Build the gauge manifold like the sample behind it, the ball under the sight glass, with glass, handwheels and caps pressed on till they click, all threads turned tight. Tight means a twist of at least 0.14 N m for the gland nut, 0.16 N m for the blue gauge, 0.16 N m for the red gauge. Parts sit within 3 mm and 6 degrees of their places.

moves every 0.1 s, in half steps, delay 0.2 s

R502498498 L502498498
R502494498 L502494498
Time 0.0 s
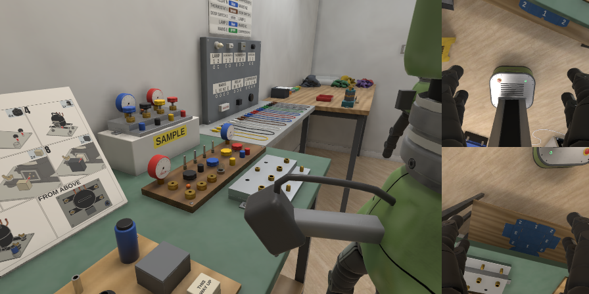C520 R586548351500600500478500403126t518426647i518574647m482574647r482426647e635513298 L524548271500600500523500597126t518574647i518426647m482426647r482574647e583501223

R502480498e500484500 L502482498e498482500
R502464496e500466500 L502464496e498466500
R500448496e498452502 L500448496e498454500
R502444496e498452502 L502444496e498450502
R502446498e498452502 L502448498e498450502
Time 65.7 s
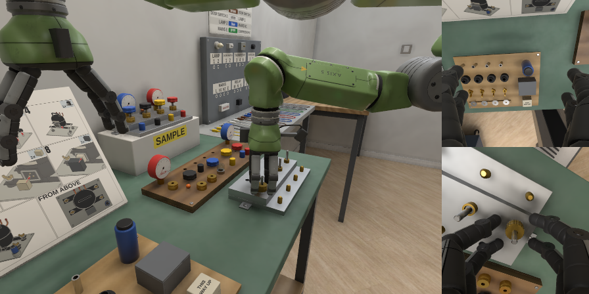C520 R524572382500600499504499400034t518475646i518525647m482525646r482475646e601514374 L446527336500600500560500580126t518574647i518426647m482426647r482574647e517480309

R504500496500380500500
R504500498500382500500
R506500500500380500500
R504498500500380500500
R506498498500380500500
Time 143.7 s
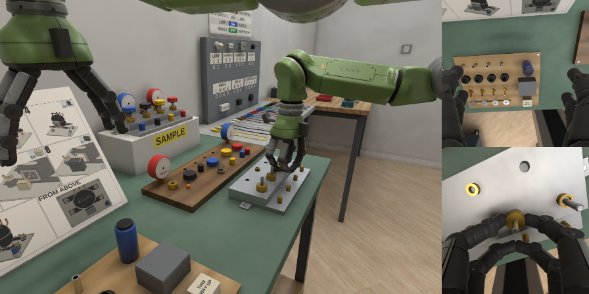C520 R544574406500600500584500554017t519484645i518517646m482505640r482496640e614511373 L446527336500600500560500580126t518574647i518426647m482426647r482574647e517481309

R484498501500626500500
R484498505500626502500
R485498509500624502500
R489498511500624500500
R493500516500624500500
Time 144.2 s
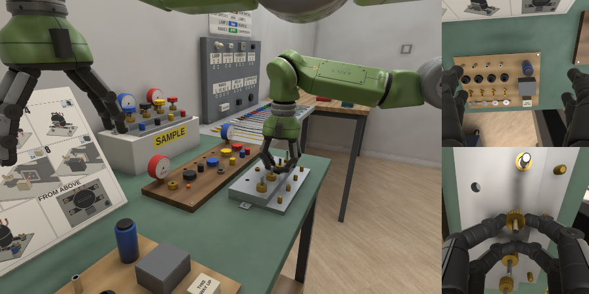C520 R540574406500600500587500451017t519484645i518517646m482505640r482496640e611514374 L446527336500600500560500580126t518574647i518426647m482426647r482574647e517481309

R495500516500624500500
R499498518500622500500
R503498518500622500500
R507498518500624500500
R511498517500624500500
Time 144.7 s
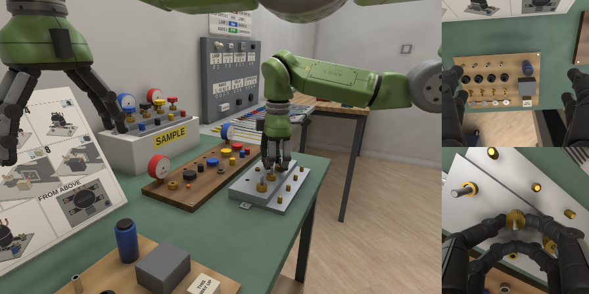C520 R537574410500600500498500400017t519484645i518517646m482505640r482496640e607516376 L446527336500600500560500580126t518574647i518426647m482426647r482574647e517481309

R513498515500624500500
R515498511500624500500
R518498507500622500500
R520498505500622500500
R520498501500622500500
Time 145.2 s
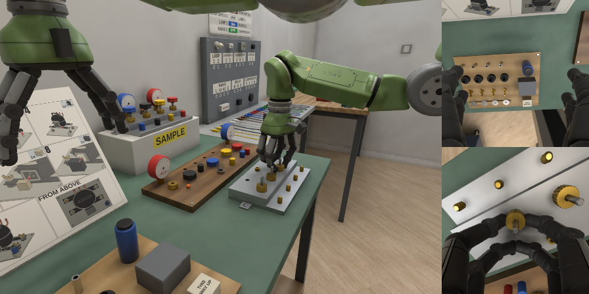C520 R540574414500600500410500455017t519484645i518517646m482505640r482496640e607517377 L447527336500600500560500580126t518574647i518426647m482426647r482574647e517481309

R520498497500624500500
R518498493500612500500
R514498493500594500500
R510498495500564500500
R506498498500532500500
